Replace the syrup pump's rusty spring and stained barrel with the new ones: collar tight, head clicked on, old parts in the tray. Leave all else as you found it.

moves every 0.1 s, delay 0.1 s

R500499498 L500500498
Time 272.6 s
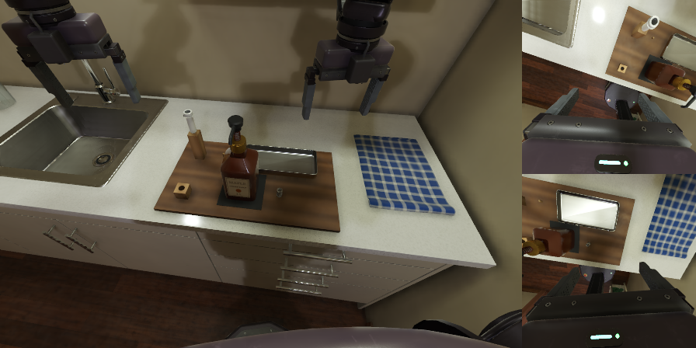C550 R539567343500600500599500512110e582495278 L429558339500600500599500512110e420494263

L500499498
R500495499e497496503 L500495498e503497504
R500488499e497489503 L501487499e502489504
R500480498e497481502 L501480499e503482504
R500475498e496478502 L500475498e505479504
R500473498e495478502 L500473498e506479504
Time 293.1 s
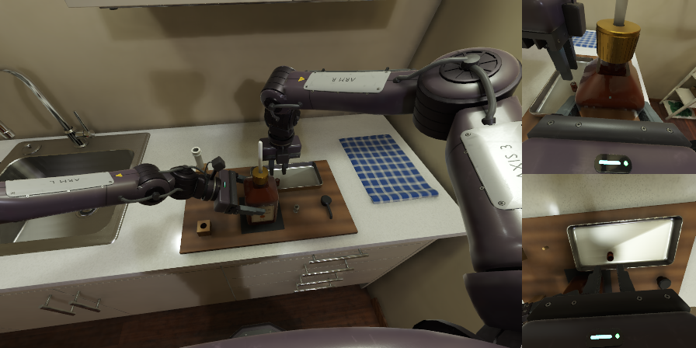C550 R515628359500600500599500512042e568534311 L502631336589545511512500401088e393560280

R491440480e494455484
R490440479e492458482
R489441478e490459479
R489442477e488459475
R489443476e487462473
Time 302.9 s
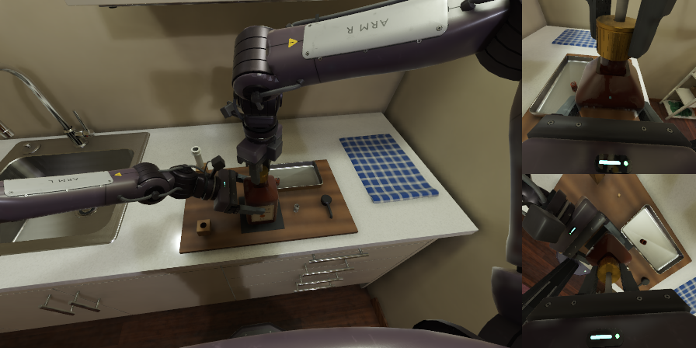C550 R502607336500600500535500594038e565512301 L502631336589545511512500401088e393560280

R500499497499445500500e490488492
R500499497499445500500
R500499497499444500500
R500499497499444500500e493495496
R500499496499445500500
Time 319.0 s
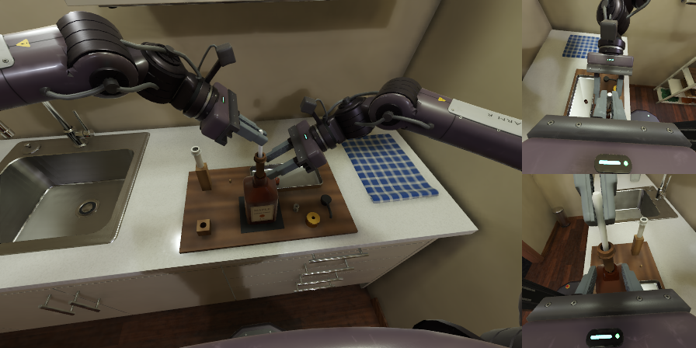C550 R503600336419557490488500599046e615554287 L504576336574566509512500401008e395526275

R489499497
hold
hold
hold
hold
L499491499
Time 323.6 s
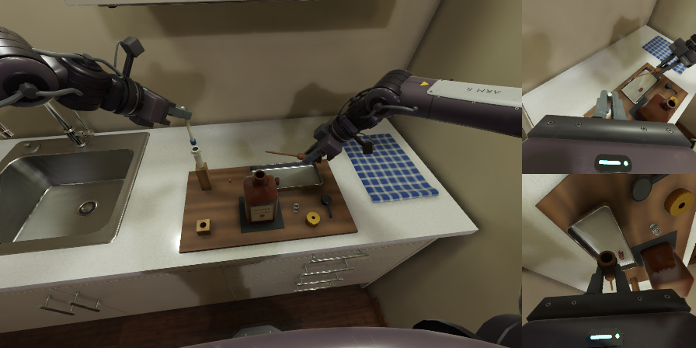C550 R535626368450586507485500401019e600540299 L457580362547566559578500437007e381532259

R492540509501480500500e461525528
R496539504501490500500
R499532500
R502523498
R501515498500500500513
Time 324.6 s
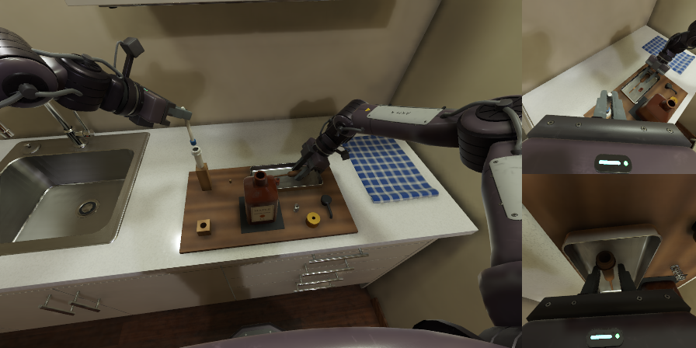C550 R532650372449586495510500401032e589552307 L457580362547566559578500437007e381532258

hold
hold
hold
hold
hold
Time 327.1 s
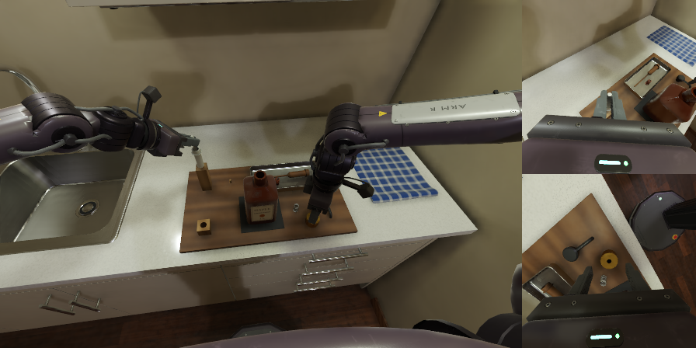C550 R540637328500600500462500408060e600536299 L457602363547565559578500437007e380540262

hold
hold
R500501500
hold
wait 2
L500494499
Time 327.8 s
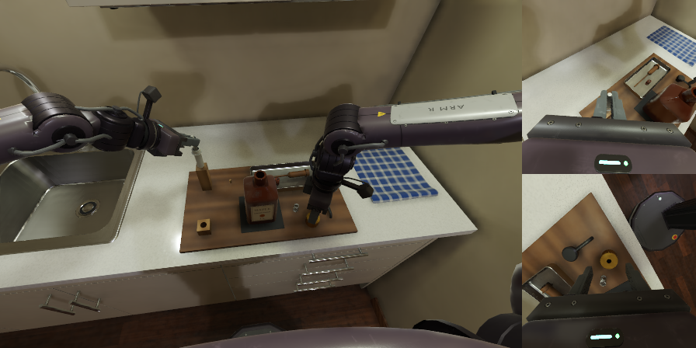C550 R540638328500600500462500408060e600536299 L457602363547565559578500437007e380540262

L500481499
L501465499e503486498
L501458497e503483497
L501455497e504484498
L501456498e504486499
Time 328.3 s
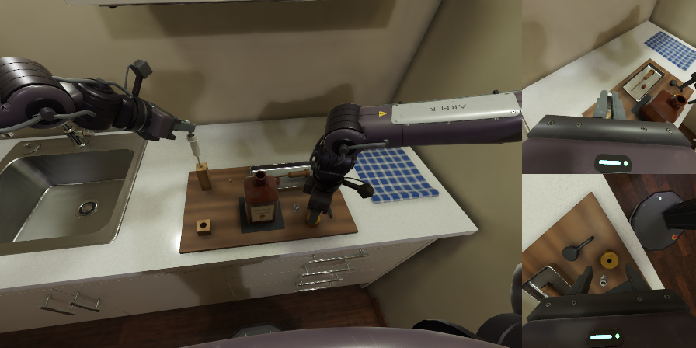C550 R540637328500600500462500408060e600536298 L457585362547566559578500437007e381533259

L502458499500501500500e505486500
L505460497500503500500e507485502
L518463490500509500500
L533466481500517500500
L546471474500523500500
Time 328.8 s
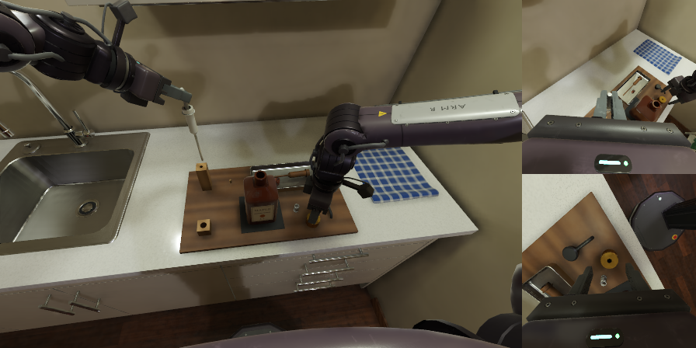C550 R540637328500600500462500408060e600536298 L465564358555566551568500427007e384526259

R501499499 L553477471500527500500
L555482469500528500500e518487518
L554485469500528500500e521486519
L550488470500525500500e522489520
L544490473500521499500e521493519
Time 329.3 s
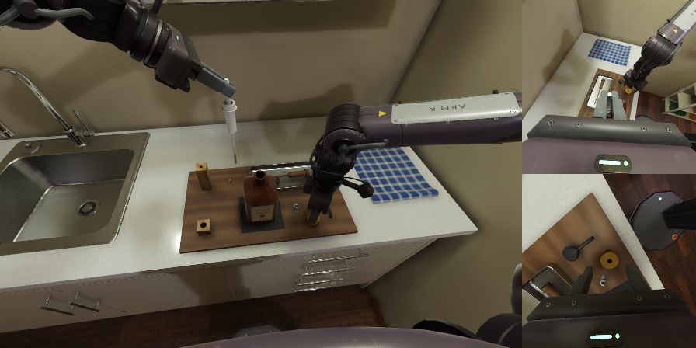C550 R540637328500600500462500408060e600536298 L493554342572566518524500403007e393519268

L532492479500513499500
L521494486500506500500
L510497492
L502499497
hold
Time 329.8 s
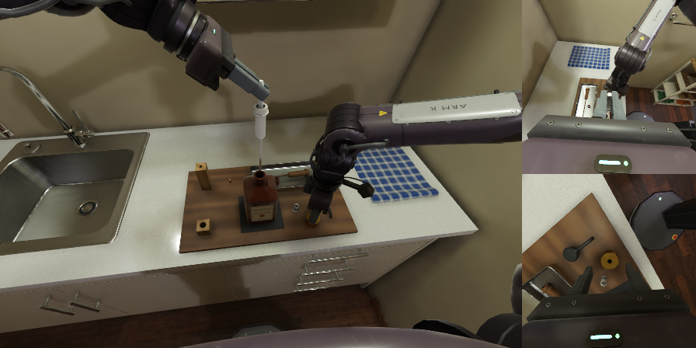C550 R540637328500600500462500408060e600536298 L504552336574566509512500401007e398517272

hold
hold
hold
hold
L499508498
R500501499 L498517498
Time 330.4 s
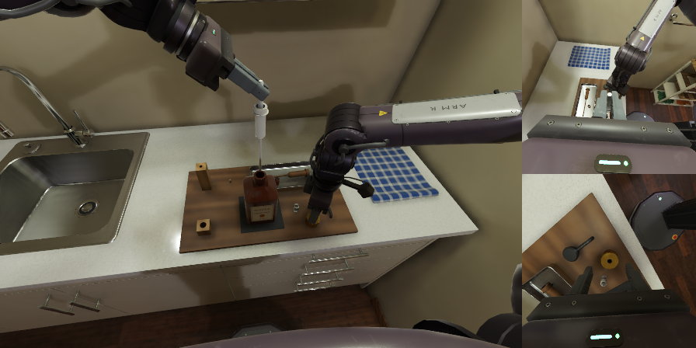C550 R540637328500600500462500408060e600536298 L504553336574566509512500401007e398518272

R500508498 L498523498
R501515497 L499525498
R501519497 L500531499
R501520498500500500468 L501536499e498512507
R500518499 L500537499e499512507
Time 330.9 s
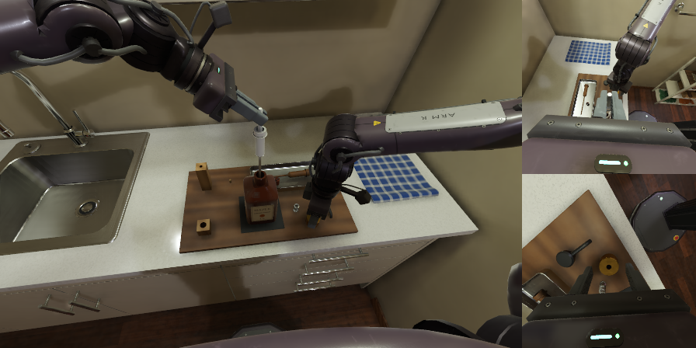C550 R541645327500600500462500408060e599540300 L504569336574566509512500401007e396524274

R500514499 L499535499e500512507
R500507499 L499531499e499512506
R500501498 L500526498e500511506
L500525498e501510506
L500526498e501510506
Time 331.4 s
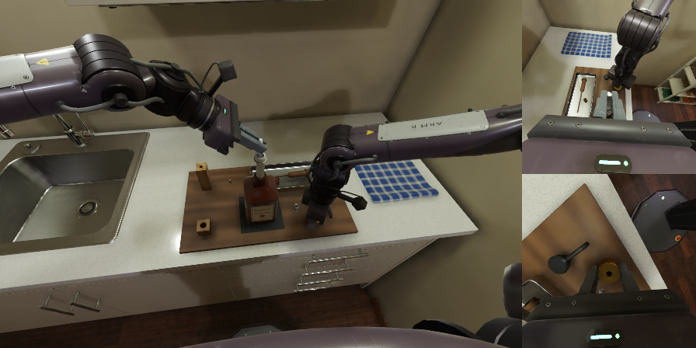C550 R541649327500600500462500408038e599542301 L504586336574566509512500401007e395530277

L500526499e502511507
L499524499e502510506
L499518499
L500513499500500500540
L500507499500500500540
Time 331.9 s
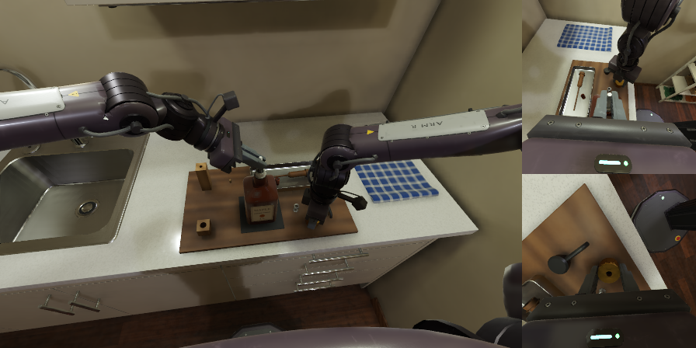C550 R541649327500600500462500408038e599541300 L504598336575566509512500401007e395534279

L499503498500500500540
L499503498500500500540
L500503499500500501540
L500499499500500500540
L500498498500500500540
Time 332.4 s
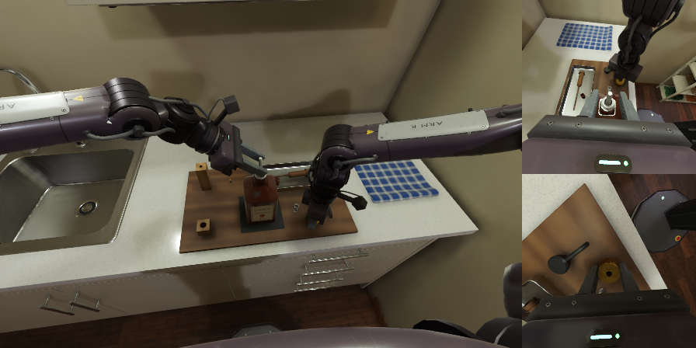C550 R541649327500600500462500408038e599541300 L504599336575566509512500401047e395535279

L500499498500500500540
L500499499500500500540
L500499499500500500540
L500499499500500500537
hold
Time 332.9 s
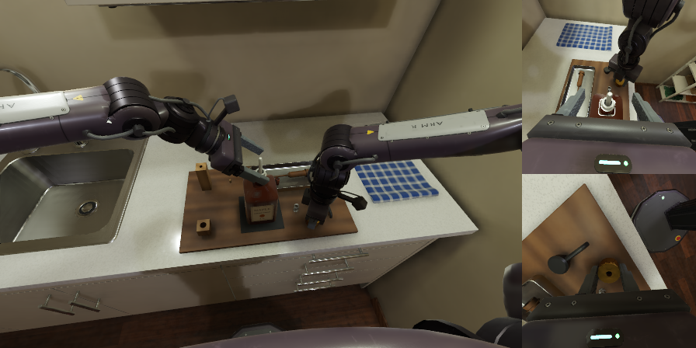C550 R541649327500600500462500408038e599541300 L504599336575566509512500401087e395535279

L499500498
hold
hold
L500499499
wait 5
R499499498
hold
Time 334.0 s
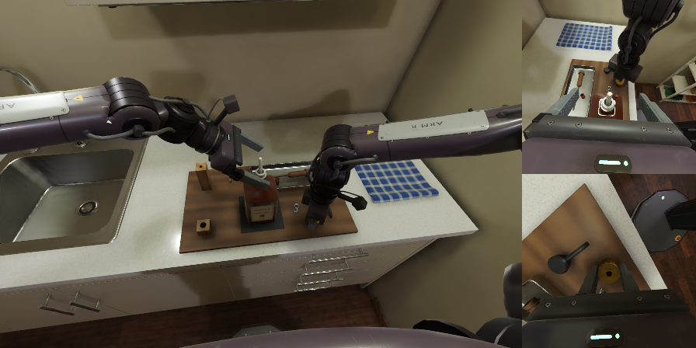C550 R541649327500600500462500408038e599541300 L504599336575566509512500401110e395535279

hold
hold
R500488499 L492505498501500499500
R500476499e502487496 L485511497501500498500
R498463499500496500500e503480493 L483516496500500496500
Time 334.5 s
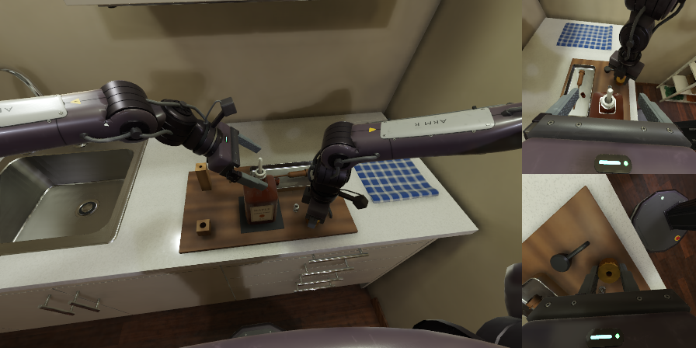C550 R540644327500600500462500408038e599539299 L500601336575565509512500401110e393537277

R496453500500491500500e501477492 L485519496501500494500
R492448502500480500500 L491527497501500493500
R488448503500470500500 L498532498501500492500
R483450505500466499500 L503534499501500492500
R479451507500465499500 L506532500501500492500e505523508
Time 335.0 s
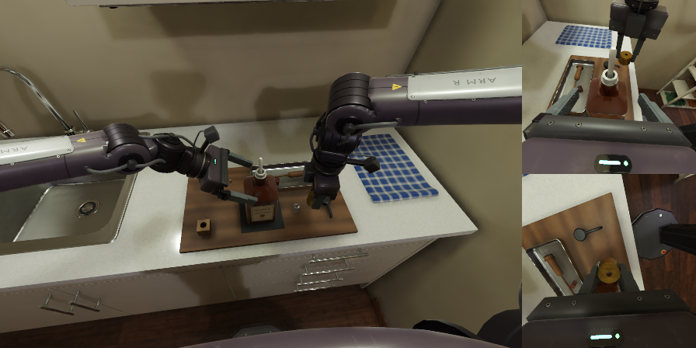C550 R535617329500600501503501400038e598525295 L497617335583554510511500401110e389549276

R474454509500465500500e471466499 L508529500501500493500
R470457510500464500500e465464497 L509526500501499494466
R467459511500464500500e461470498 L509522499501499495500
R464461512500466500500 L507515500
R464468512500470500500 L504509499
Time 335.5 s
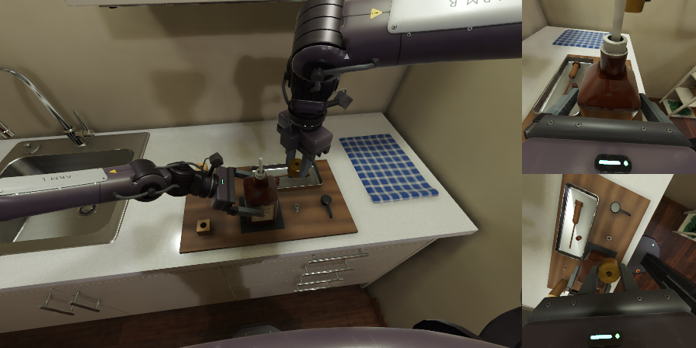C550 R519594335500600500564500423038e580508294 L502630336588545511512500401094e393559280

R466474512500475500500e457480496 L502502500500500500500
R474482509500485501500e465484495
R483489506500493501500
R493495503
hold
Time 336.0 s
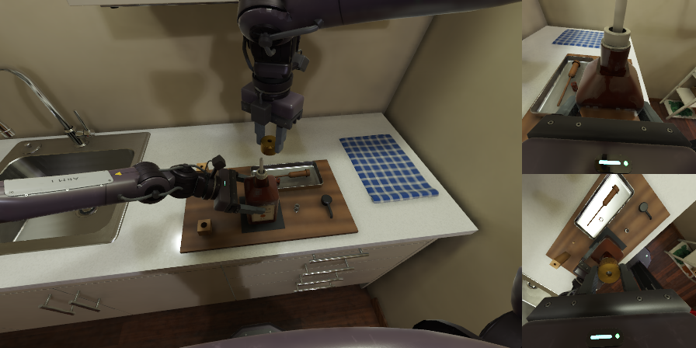C550 R506585340500600500582500443038e566502293 L503630336588545511512500401088e394560280

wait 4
R502500499
hold
R502500499
hold
hold
R495501493
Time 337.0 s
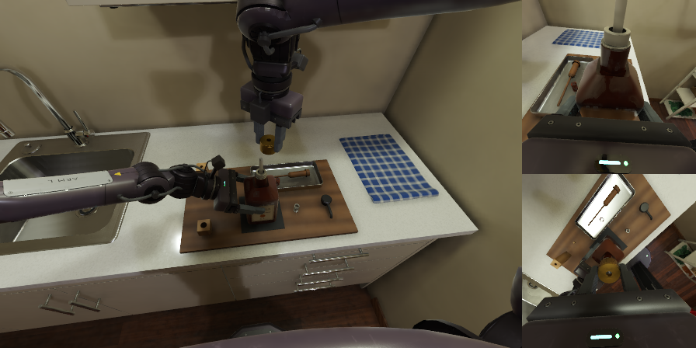C550 R506585340500600500582500442038e566502293 L502630336588545511512500401088e393560280

R489504488
R490508489
R495512494
R499516497
R501519498
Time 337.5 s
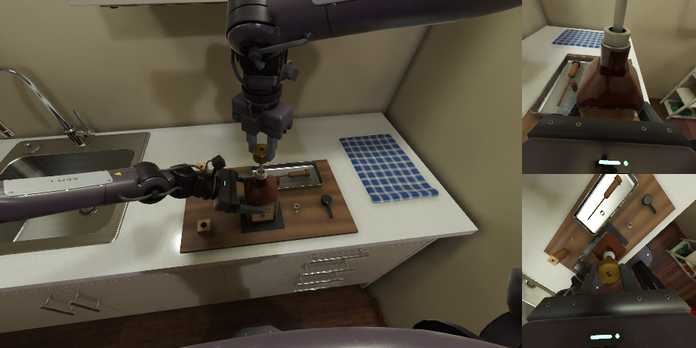C550 R502591336500600500582500442038e565504295 L502630336588545511512500401088e393560280

R502520498
R501519499
R501519499
R501519499
R502518498
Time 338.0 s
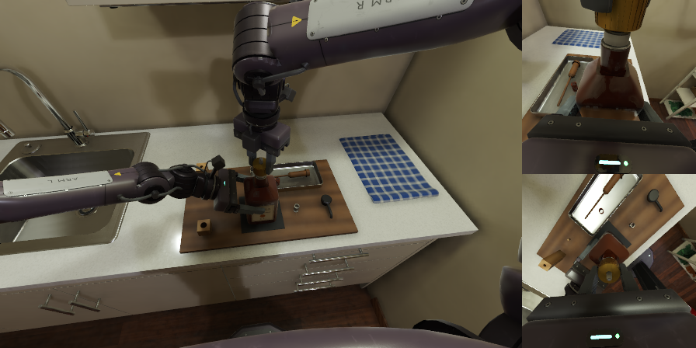C550 R502602336500600500582500442038e565509299 L502630336588545511512500401088e393560280

R502515498500502500500
R501509499500514500500
R501509499500528499500
R502507500499542499500
R503504499500552500500
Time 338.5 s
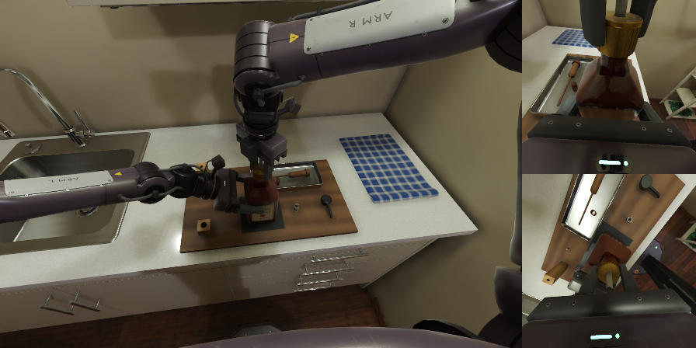C550 R502605336500600500554500416038e566513302 L503631336589545511512500401088e394560280

R503504499500556500500
R503504499500557500500e500511506
R503504499500557500500e498504502
R503504499500557500500e498503502
R503504499500557500500e498502502
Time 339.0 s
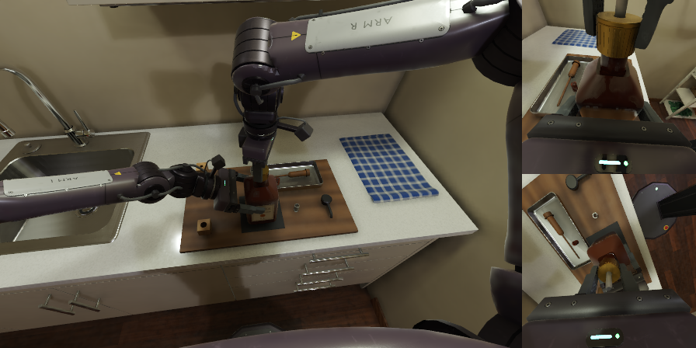C550 R502605336500600501453500411038e567516304 L503630336589545511512500401088e394560280

R503504499500558500500e498504503
R503504499500558500500e498503502
R503504499500557500500e498501501
R503504499500557500500e498502502
R503504499500557500500e498503502
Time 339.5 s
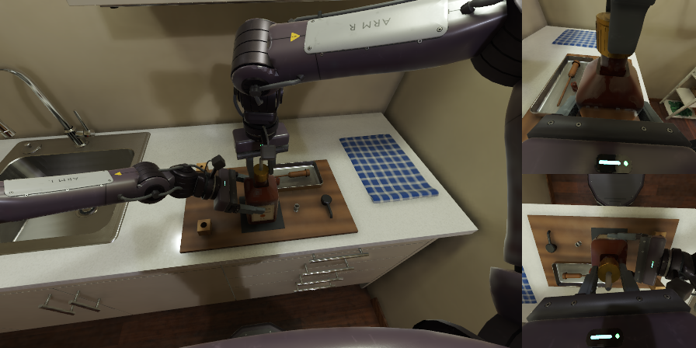C550 R502606336500600500400500498038e567516304 L503631336589545511512500401088e394560280

R503504499500557500500e499504502
R503504499500558500500e499502501
R503504499500558500500e499503502
R503504499500557500500e499503502
R503504499500557500500e499504502
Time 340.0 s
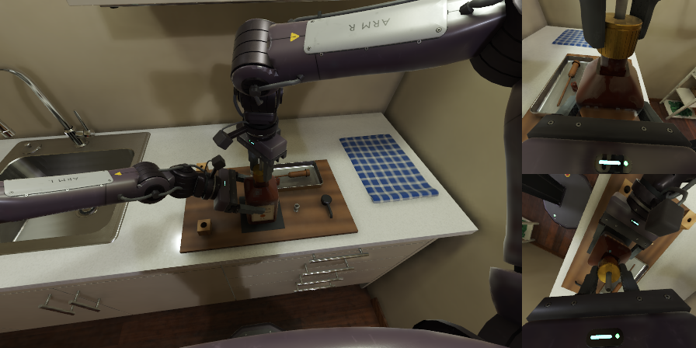C550 R502606336500600500451500587038e567516304 L503630336589545511512500401088e394560280

R503504499500557500500e499503502
R503504499500558500500e499503502
R503504499500558500500e499503502
R503504499500557500500e499504502
R503504499500557500500e499503502
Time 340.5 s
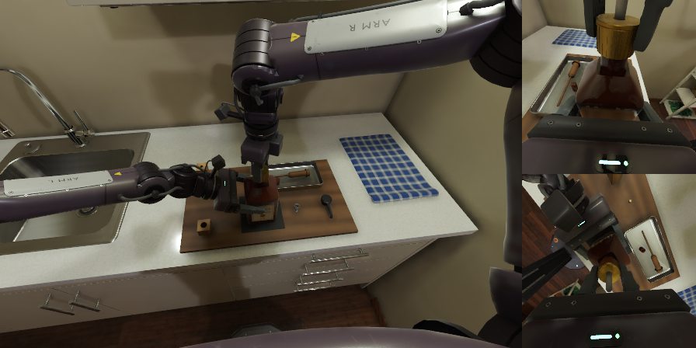C550 R502606336500600500553500585038e567516304 L502630336589545511512500401088e393560280

R503504499500556500500e499503502
R503504499500553500500e500507504
R503504499500543500500
R503504499500530500500
R503504499500516500500
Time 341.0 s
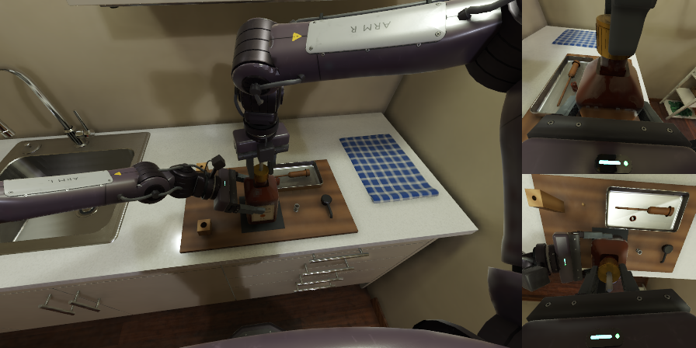C550 R502606336499600500599500517038e568519305 L502630336589545511512500401088e393560280

R503504499500506500500
hold
hold
R503504499500500500512
hold
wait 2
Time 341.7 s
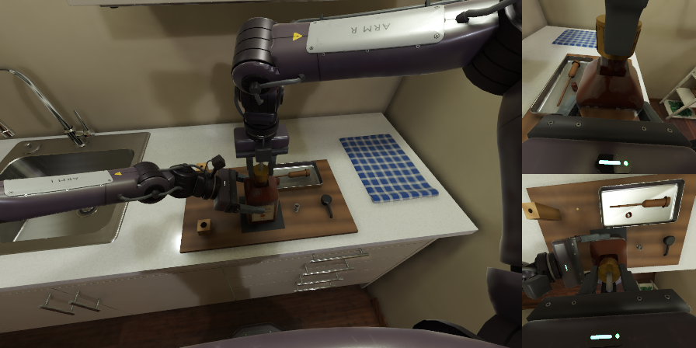C550 R502607336500600500599500512050e569520305 L502630336589545511512500401088e393560280

hold
hold
R501498499500493500500
R501499499500480500500
R500499499500465500500e494492497
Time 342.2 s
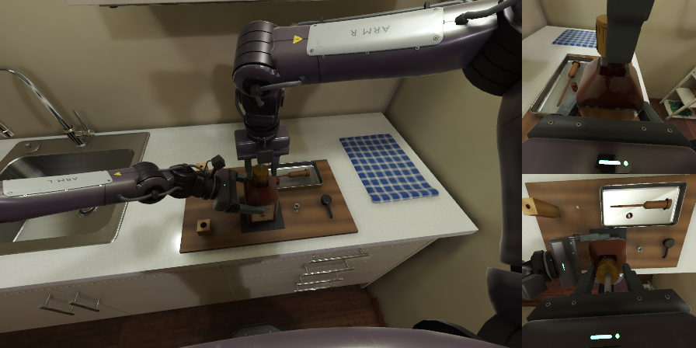C550 R502607336500600500597500526050e568519305 L502630336589545511512500401088e393560280

R501499499500453500500
R501500499500447500500e493488494
R502500499500444500500
R502499499500443500500
R501500499500444500500e492488493
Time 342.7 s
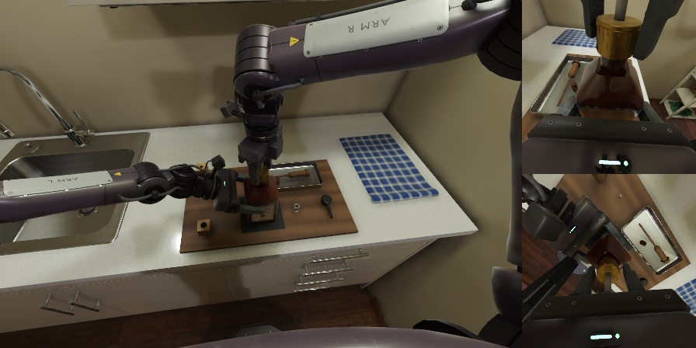C550 R502607336500600500531500595050e566513302 L502630336589545511512500401088e393560280

R501500499500444500500
R501499499500444500500
R501499499500444501500e491488491
R501500499500443501500
R502500498500443500500e495496497
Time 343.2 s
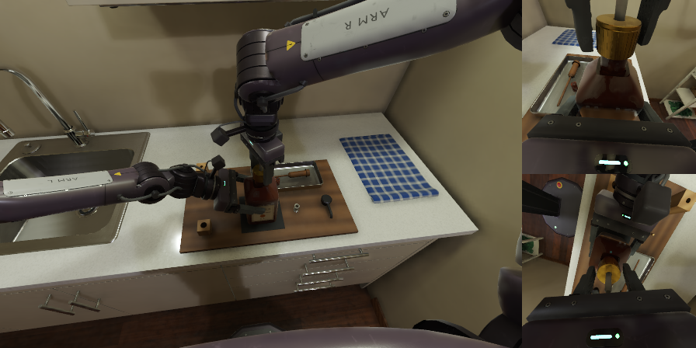C550 R502607336500600500432501573050e561505297 L502630336589545511512500401088e393560280

R501499499500444500500e500503503
R501499499500444501500e500504503
R501500499500444501500e498500500
R501500499500444500500e498501501
R501499499500443500500e498502502
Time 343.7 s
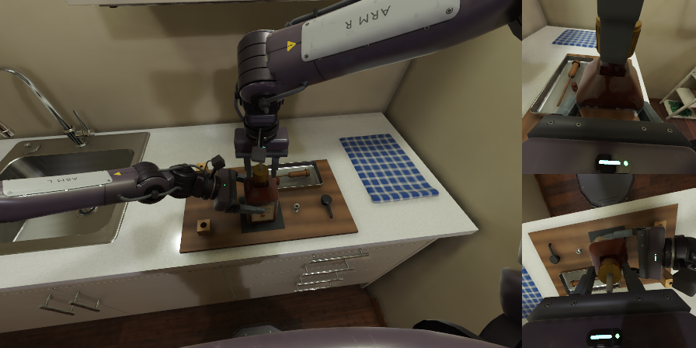C550 R502607336500600500403500476050e561506297 L502630336589545511512500401088e393560280

R501500499500443501500e499501501
R501500499500444501500e500502502
R502499499500444500500e498501501
R502499499500444500500e497500500
R501499499500443500500e499502502
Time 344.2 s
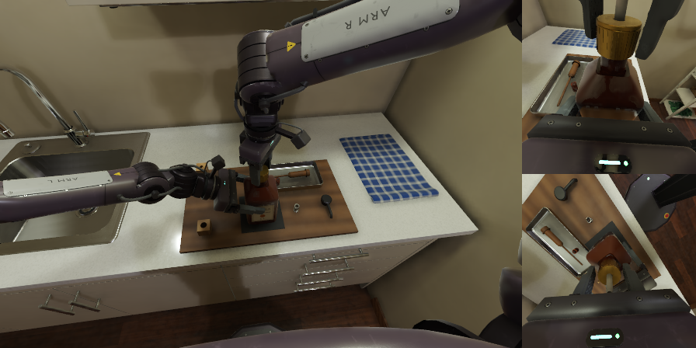C550 R502607336500600500474500403050e561505296 L502630336589545511512500401088e393560280

R501500499500443500500e499502502
R501500500500444501500e498501501
R501500499500446501500e499502501
R501499499500453500478
R501499499500464500500e495498499
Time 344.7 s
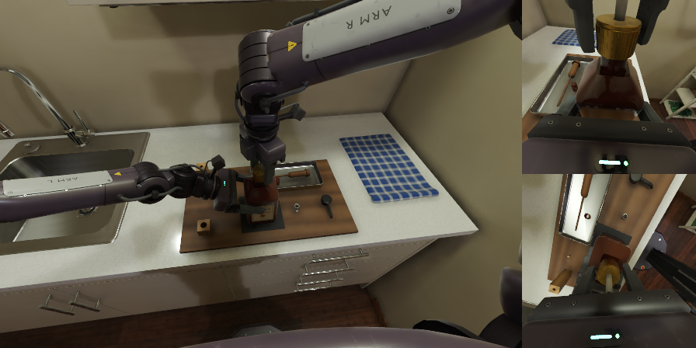C550 R502607336500600500568500427050e561505296 L502630336589545511512500401088e393560280

R501499499500478500500
R501500498500491500500
hold
R502500498500500500500
R502500498500507500500
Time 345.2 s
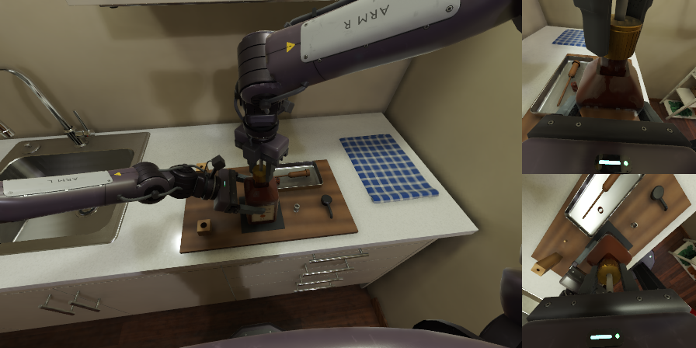C550 R502607336500600500582500442038e561504295 L503630336589545511512500401088e393560280

R502500498500521500500
R502500498500536500500
R502500498500548500500
R502500499500554500500
R502500499500556500500
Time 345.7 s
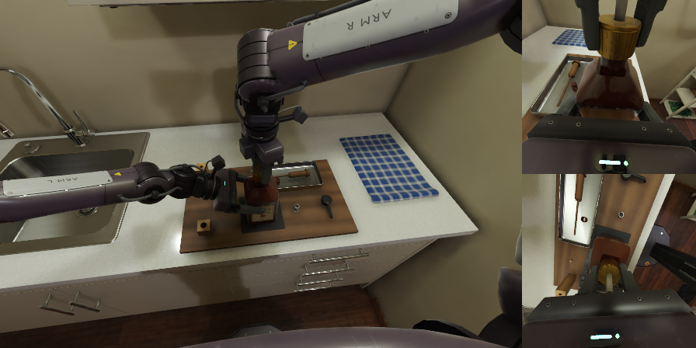C550 R502607336500600500525500403038e564509299 L502630336589545511512500401088e393560280

R502500499500556500500
R501500499500557500500
R501500499500557500500e501512507
R502500500500557500500
R502500500500556500500e500510506
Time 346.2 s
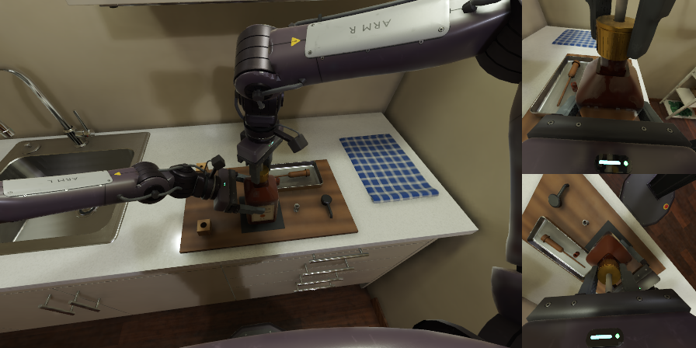C550 R502607336500600500427500431038e567516303 L502630336589545511512500401088e393560280

R502500500500556499500e497503503
R502500500500557499500e497502502
R502500500500557500500e497501501
R503500500500557500500e497501501
R503500500500557499500e496500500
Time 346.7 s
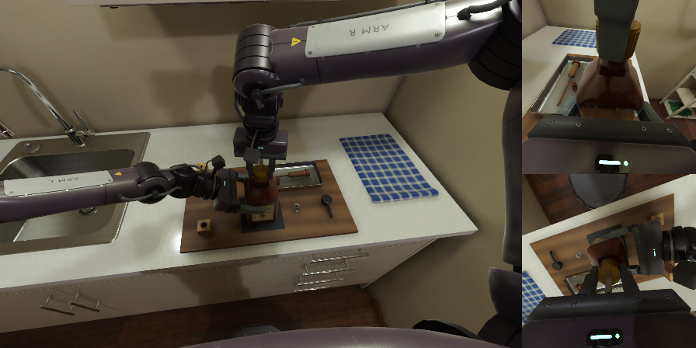C550 R502607336500600500405500531038e568517304 L503630336589545511512500401088e394560280

R503500500500556500500e497502501
R503500500500556500500e497500501
R503500500499557500500e497501502
R504500500500557500500e498501501
R504500500500557500500e498503501
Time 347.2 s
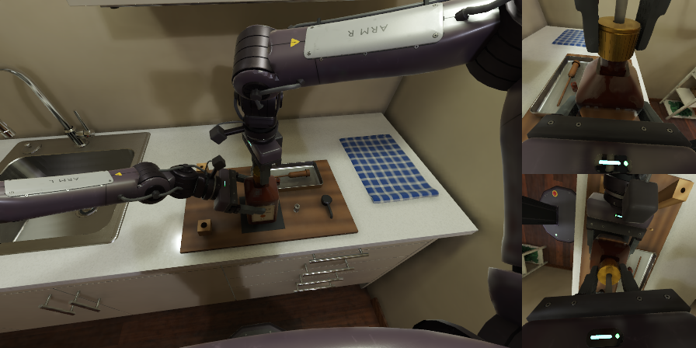C550 R502607336500600500481500598038e568517304 L503631336589545511512500401088e394560280

R504500499499557500500e498501500
R504500499500556500500e497499500
R504500499500556500500e497500501
R503500499499556500500e499505503
R503500498499555500500e500506503
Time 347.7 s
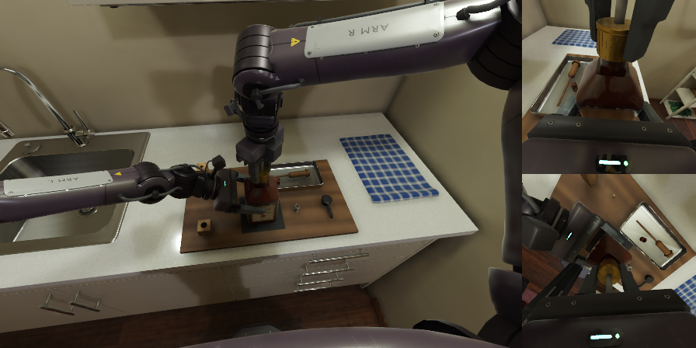C550 R502607336500600500577500564038e568518304 L503630336589545511512500401088e394560280

R503500498500547500500e499502501
R503500498500536500500
R503500498499523500500
hold
R503500498500502500500
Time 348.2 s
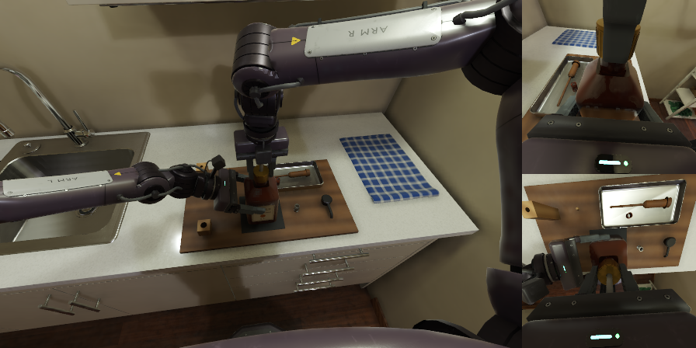C550 R502607336500600500599500512038e568519305 L503630336589545511512500401088e394560280

hold
hold
R503500498500499500512
hold
hold
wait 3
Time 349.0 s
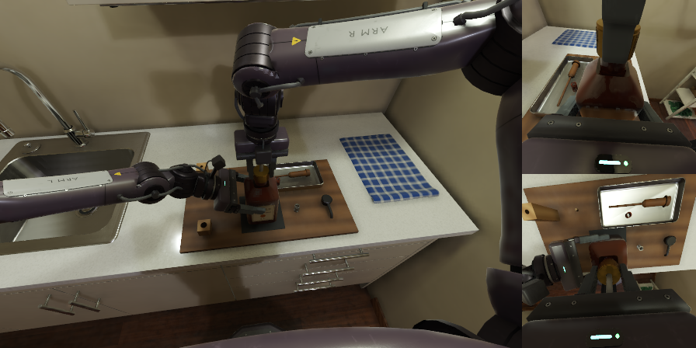C550 R502607336500600500599500511050e568519305 L503630336589545511512500401088e393560280

R500499499500492500500
R500499499500479500500e495494498
R501499499500465500500
R501499499500453500500e494490495
R501500499500447500500
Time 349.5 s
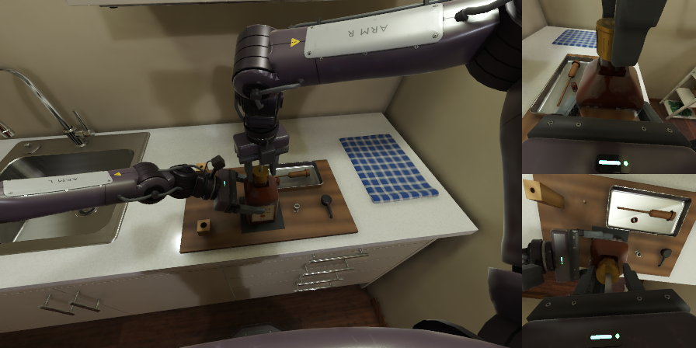C550 R502608336500600500587500549050e567516303 L502630336589545511512500401088e393560280

R501500499500444500500e493488494
R501499499500443500500
R501499499500444500500e492488492
R502500498500444500500
R502499499500443500500e491488492
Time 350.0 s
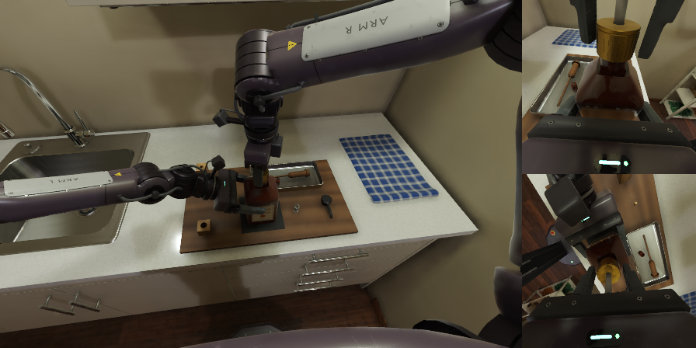C550 R502608336500600500500500600050e563509299 L502630336589545511512500401088e393560280

R501499499499444500500
R501499499500444500500e494495497
R501500499500444501500e499502501
R501500499500444501500e500503502
R501499499500443500500e498501501
